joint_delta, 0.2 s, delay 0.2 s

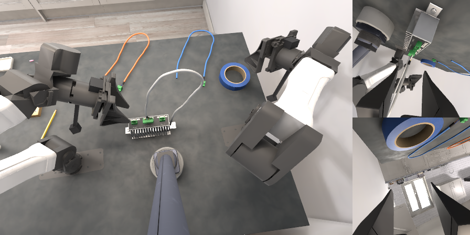R joints -50 -48 152 34 31 -35, 273 -346 122, 88 29 -38, -26 96 12, 75. L joints 38 -42 144 39 43 -29, 146 94 123, -11 -84 -54, 98 -1 -19, 50. Camera -102 -10 621, 39 -7 -92, -17 -98 0

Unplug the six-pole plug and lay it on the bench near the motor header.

L586480526461541435501
